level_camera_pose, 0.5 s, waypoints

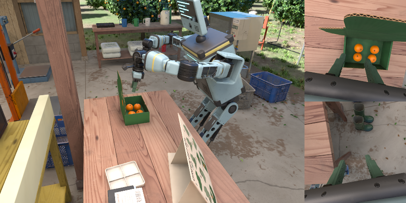R -80 658 1823, -20 97 -12, -36 4 93, 51. L -115 586 1234, -23 97 0, -14 -3 99, 50. Base. Camera 835, 0 48 87, 100 0 0
R480664706480597488464504593051 L471647558477597500486497599050 B500500500

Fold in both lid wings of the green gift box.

R462659674477586455424513564051 L477649542458587528535487593050
